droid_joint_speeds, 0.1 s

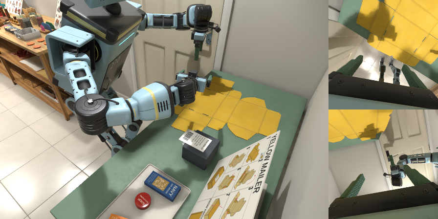R joints 105 53 -82 100 -25 42 -74, 525 -94 259, 4 98 -22, -100 5 5, 110. L joints 105 38 -60 106 87 -114 65, 488 195 229, 0 0 -100, 0 -100 0, 110. Torso joints 402. Base. Camera 626 -886 715, -23 74 -64, 96 29 0

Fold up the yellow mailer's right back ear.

[0.24, -0.30, -0.18, -0.25, -0.82, 0.78, -0.64, 0.00, 0.00, 0.00, 0.00, 0.00, 0.00, 0.00, 0.00, 0.00, 0.000, 0.000, 0.000, 0.00]
